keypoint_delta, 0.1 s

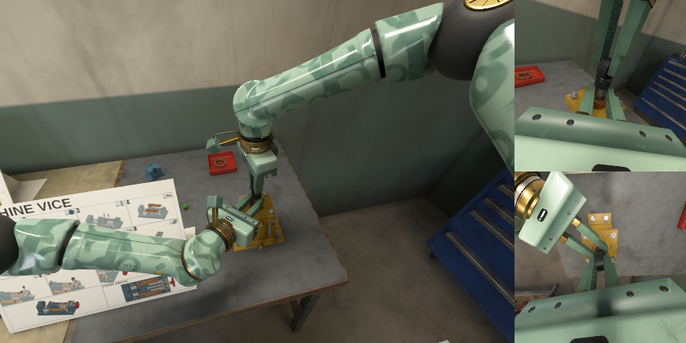R -3 392 363, 0 100 0, -41 0 91, 14. L -5 443 357, 53 18 83, 84 0 -54, 19. Base. Head -13 44. Camera 621, 0 69 72, 100 0 0

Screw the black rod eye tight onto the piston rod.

R500499501494499509505499500 L501499499488498508509498494 B500500500
